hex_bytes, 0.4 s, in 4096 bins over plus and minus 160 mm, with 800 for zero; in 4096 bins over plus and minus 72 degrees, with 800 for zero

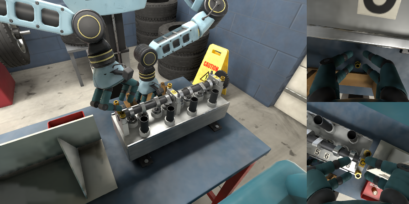R -90 333 351, 23 96 -18, -61 0 -79, 26, tips 19 -21 109, 19 21 109, -19 21 109, -19 -21 109. L -16 487 527, 5 100 -7, -82 0 -58, 21, tips 19 18 131, 19 -19 131, -19 -19 131, -19 19 131. Base. Camera 509, 0 66 75, 100 0 0

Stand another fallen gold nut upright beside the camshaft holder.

800800800800800800C4380080080080080080080080080080080080080C7F976C800800800CFD800800800800800800800800800800800800800800800
